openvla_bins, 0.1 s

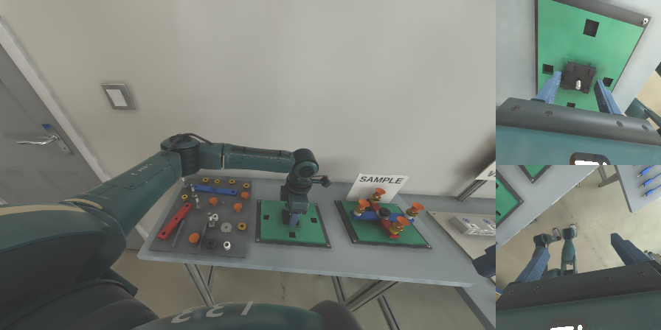R 380 153 205, 0 79 61, 91 25 -33, 110. L 143 161 547, 1 79 61, -8 61 -79, 60. Base. Camera 504, 0 -80 -61

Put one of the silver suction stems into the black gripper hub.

128 128 128 128 128 128 255 120 116 122 128 127 127 140 128 128 128
